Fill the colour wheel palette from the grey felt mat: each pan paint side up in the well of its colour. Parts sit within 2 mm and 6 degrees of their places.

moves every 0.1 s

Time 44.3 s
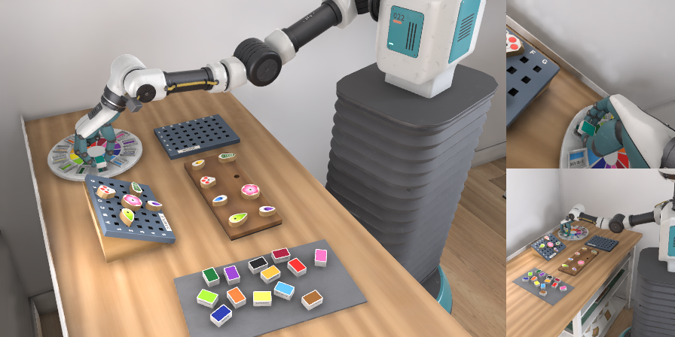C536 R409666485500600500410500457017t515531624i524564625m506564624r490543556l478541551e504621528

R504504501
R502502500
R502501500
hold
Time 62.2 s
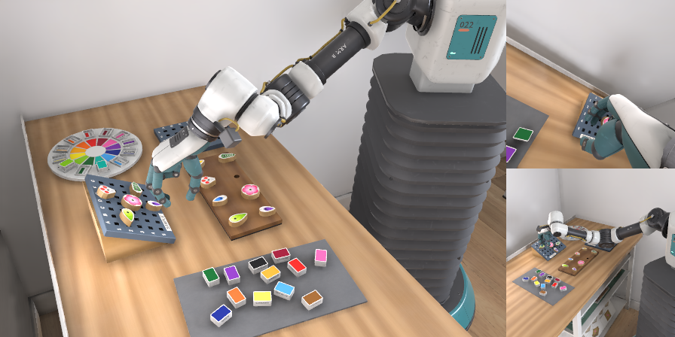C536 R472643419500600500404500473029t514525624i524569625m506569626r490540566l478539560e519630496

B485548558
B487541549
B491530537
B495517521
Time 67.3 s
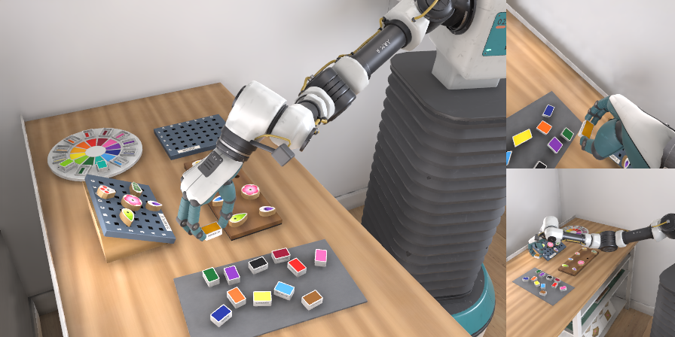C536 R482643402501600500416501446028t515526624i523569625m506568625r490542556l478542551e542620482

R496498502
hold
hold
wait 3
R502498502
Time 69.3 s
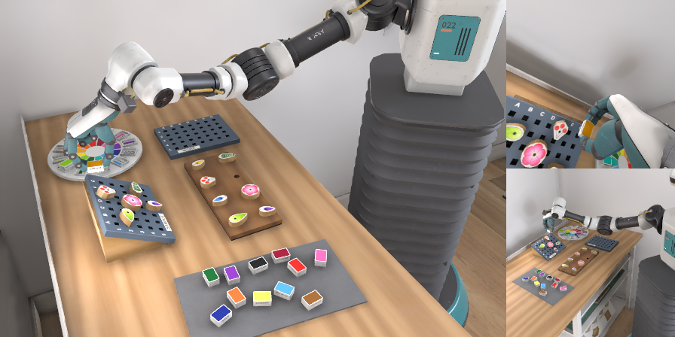C536 R415644455500600500403500477027t515526624i523569625m506568625r490543556l478542551e499619510

B511460433
B510465440
B508471451
B506478463
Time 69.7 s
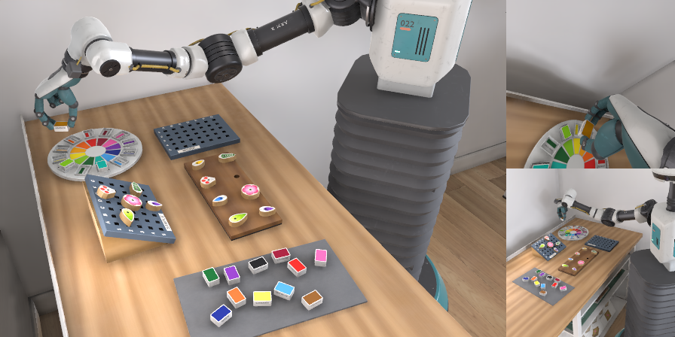C536 R387644493500600500400500496027t515526624i523569625m506568625r490543556l478542551e480619532

B504486476
B502494490
hold
hold
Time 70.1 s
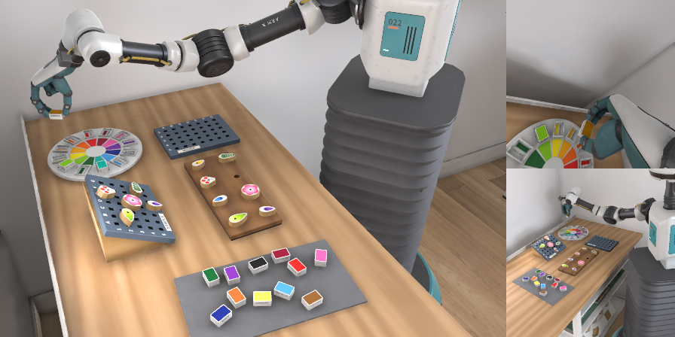C536 R382643503500600500400500500027t515526624i523569625m506568625r490543556l478542551e476620538

hold
hold
R494507506500501500500
R490515510500502500500
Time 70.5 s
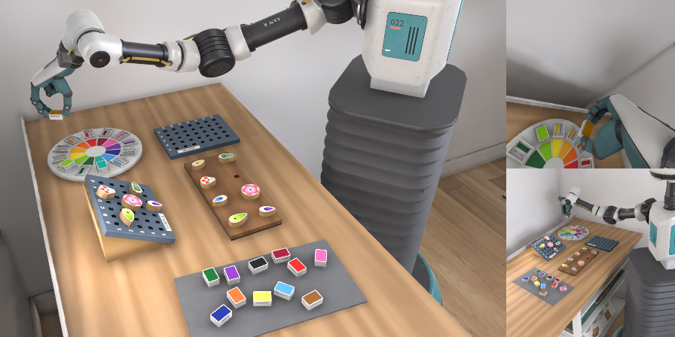C536 R382644503500600500400500500027t515526624i523569625m506568625r490543556l478542551e476619537

R490528509
R494537506499502501500
R498538504
R501531503
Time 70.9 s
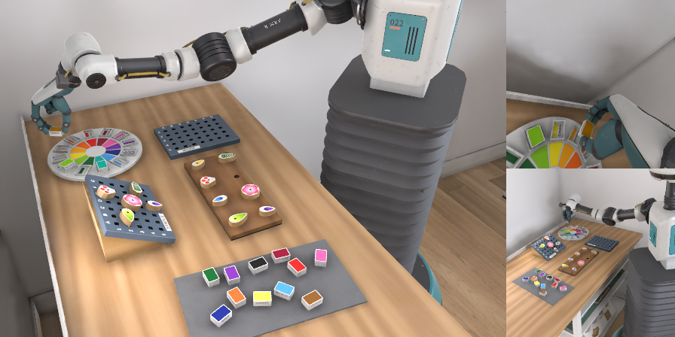C536 R377659506500600500400500503027t515526624i523569625m506568625r490543556l478542551e477621535

R502521501t500511498m500494499
R503514501
R502505501500500500500
R502501501
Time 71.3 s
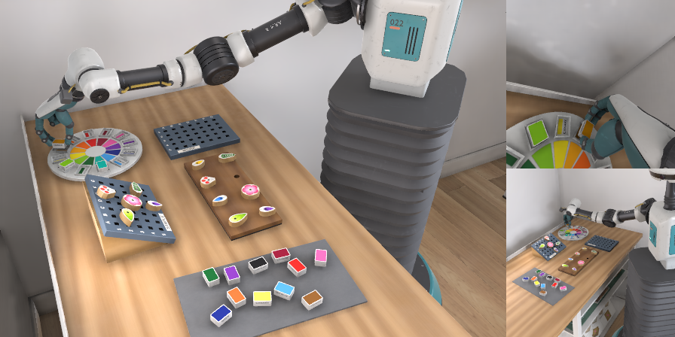C536 R377667506500600500400500503028t515526624i523569625m506568626r490543556l478542551e478623534

Rt500509498i500496499m500495498
Rt500508498
R503498501t500507499i500497500m500496499
hold
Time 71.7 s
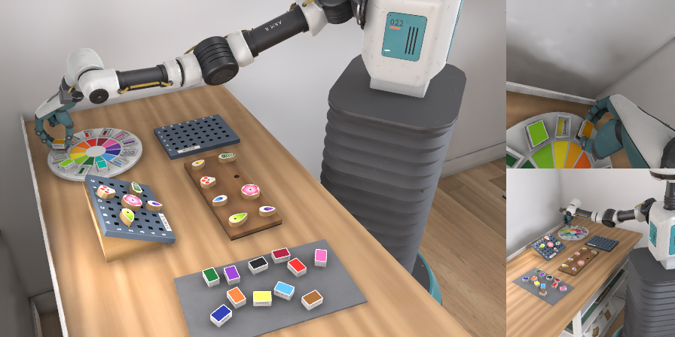C536 R377667506500600500400500503028t515525624i524569625m506568625r490543556l478542551e478623533

hold
Rt500507498
Rt500505499i500498500m499497499r500500501l501499501
R503498501500501500500t500503499i500499499m499498499r500500502l501499502
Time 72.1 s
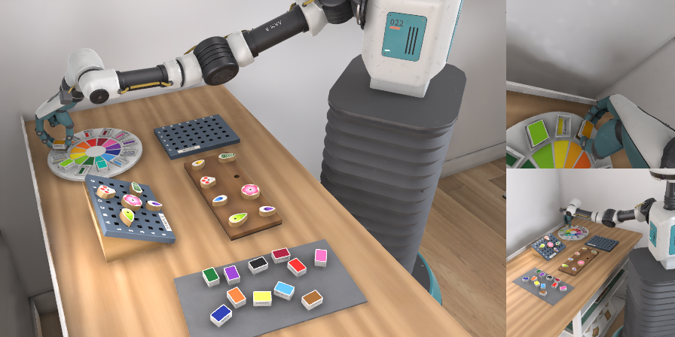C536 R377667506500600500400500503028t515525624i524569626m506569626r490543556l478542551e478623533

R504499501500502500500r500499503l501499503
R504500500m500498499r500499503
R503501500t500506499i500497500m500497499
R502501501t501511498i499495500m500495499r500500499
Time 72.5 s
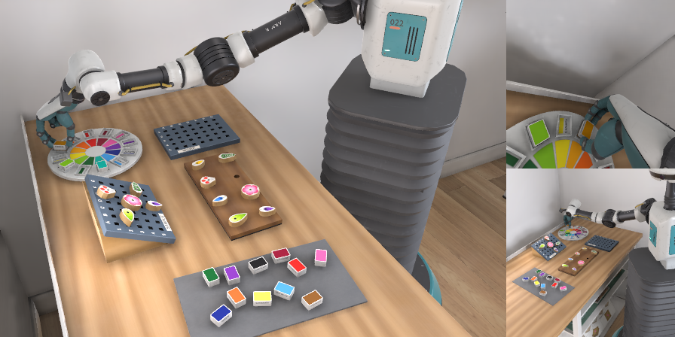C536 R378668506500600500400500505029t515525624i524569625m506569625r490542559l479541554e479623533

R502501501t501512497i499495499m500494498r500501498l500500498
Rt501511498
R503498501t501509498i500496499m500495498r500501498
Rt500507498l500501499
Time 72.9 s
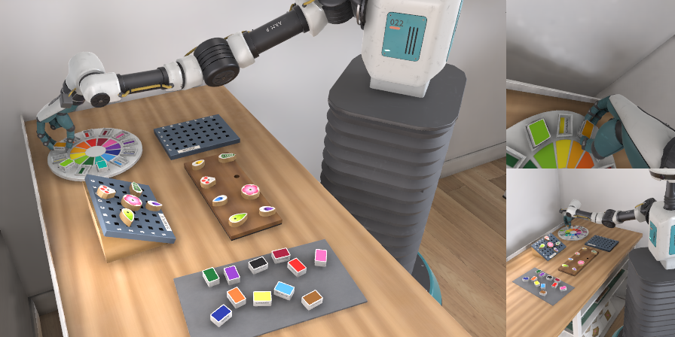C536 R377669506500600500400500505028t515526624i524569625m506569625r490542557l478541552e479624533

Rm500496499r500501498
Ri500497499
hold
Rt501509498i499496499
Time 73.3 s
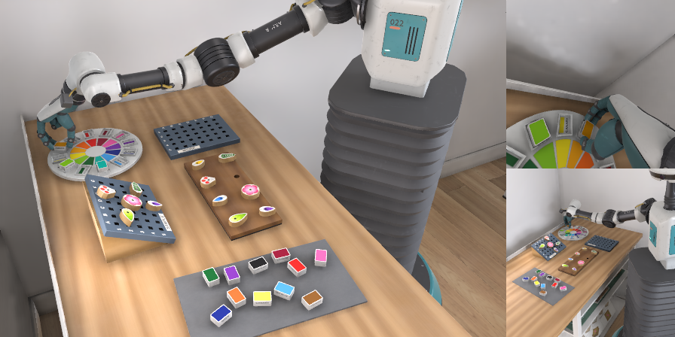C536 R378669506500600500400500505028t515525624i524569625m506568625r490543556l478542551e479624533

Rt501510498m500495498
Rt501511498i499495499m500494498
hold
R503497501
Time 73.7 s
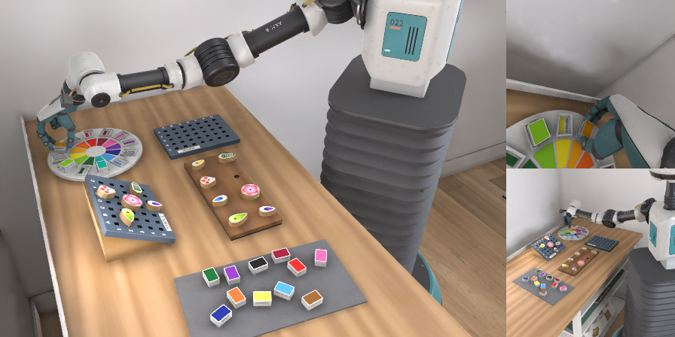C536 R378669506500600500400500505028t515526624i524569625m506568625r490543556l478542551e479624533

hold
hold
Rt501507498i500497499m500496499
Rt500502500i500499500m500499500
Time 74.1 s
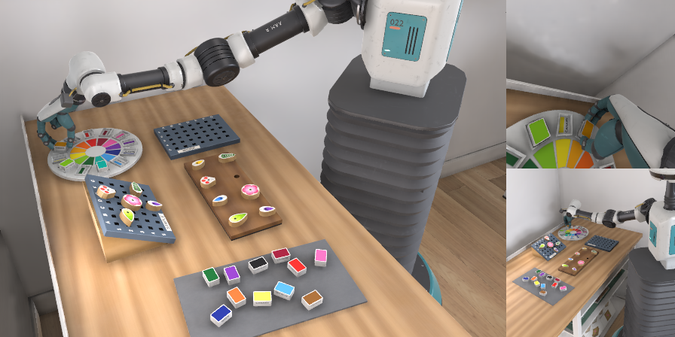C536 R378669506500600500400500505028t515525624i524569625m506568625r490543556l478542551e479624534

Rt500499500i500501500m500501500
Rt500497500i500503500m500503500
Rt500495500i500505500m500505500
Rt500496500
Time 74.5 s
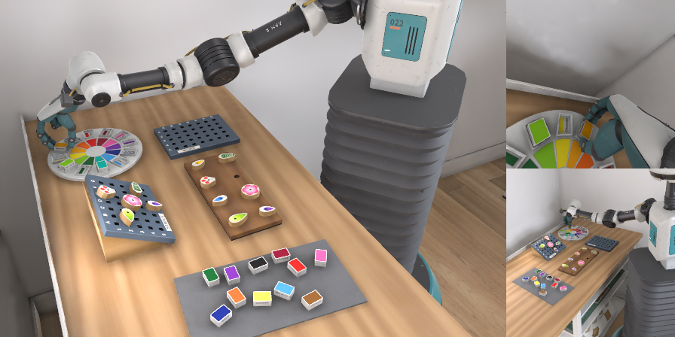C536 R378669506500600500400500505034t515522624i524572625m506571625r490543556l478542551e479624534

Rt500497500i500502500m500503500r500499502l500499501
Rt500498500i500501500r500500504l501498505
R502496501m500501500r500498504l500499504
R502486501r500498507l501498504
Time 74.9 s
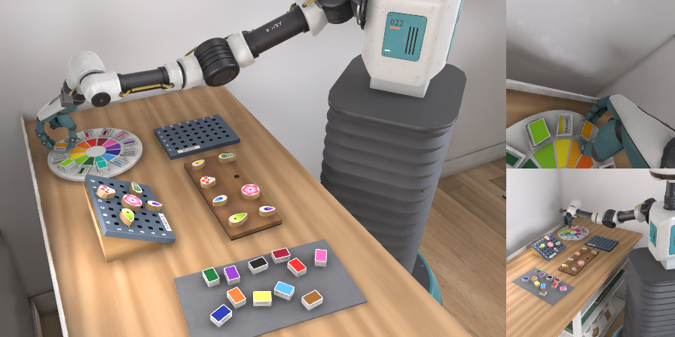C536 R378668506501600500400501505040t515519624i524574625m506574625r490542560l478540555e479624533

R502474501l501498503
R503462500500499500500r500499505l501499503
R505457499500496500500
R510465493500489500500l500500501
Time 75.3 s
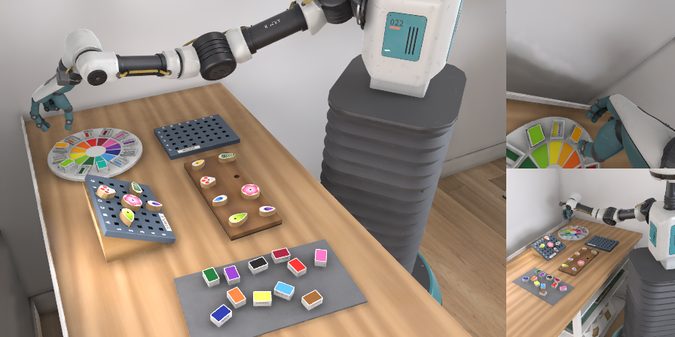C536 R378654506500600500400500500040t515519624i524574625m506575625r490540566l479539558e477621536

R516477486500483500500l500500501
R523485478500480500500
R529488472500480500500
R534490467500480500500
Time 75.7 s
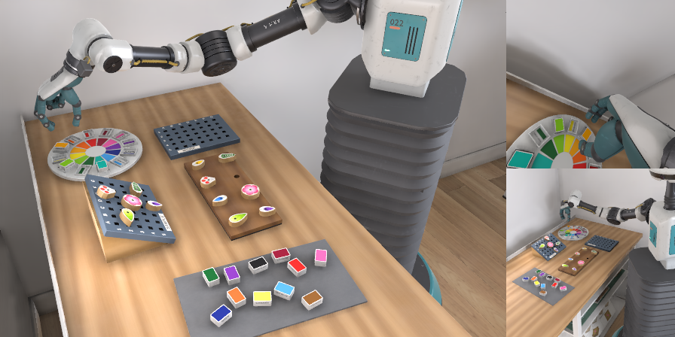C536 R388648496500600501404500472040t515519624i524574625m506575625r490540566l479539559e477622544

R537491463500480500500
R540492461499481499500
R541493459499481499500
R540494459500481500500
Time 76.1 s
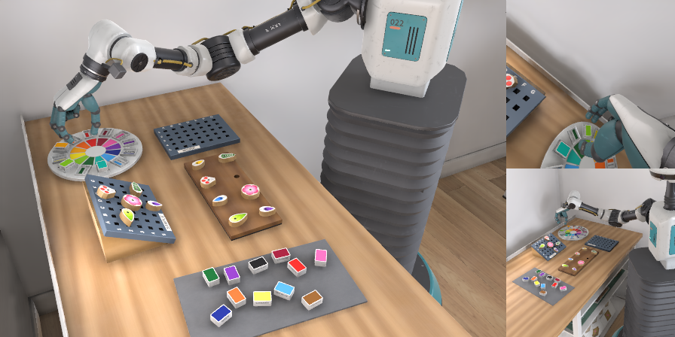C536 R403646481500600500414500450040t515519624i524574625m506575625r490540566l479539559e479626545

R540495459500482500500
R541495458499482500500
R540496459499482499500
R540497459500483499500
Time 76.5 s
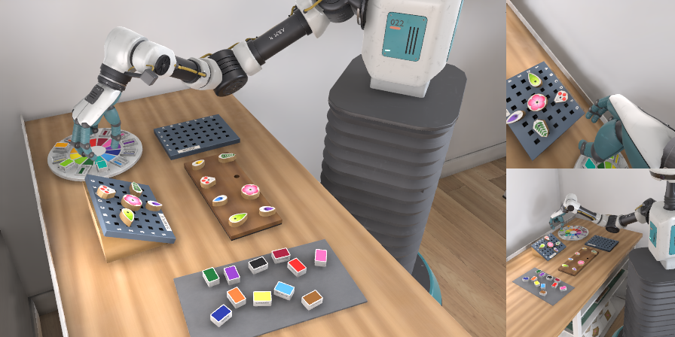C536 R420645464500600500430500429040t515519624i524574625m506575625r490540566l479539559e483632536

R540497459500483500500
R541497459500483500500
R541497459500483500500
R541498458500483500500
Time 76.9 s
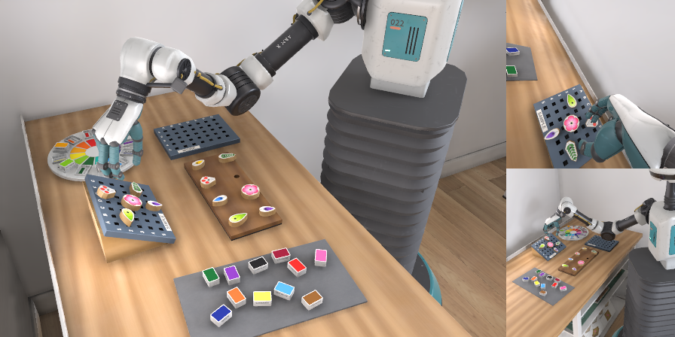C536 R439644445500600501453500412040t515519624i524574625m506575625r490540566l479539559e491637521

R540499458500483500500
R540500459500483500500
R540500460500483500500
R540500459499483500500
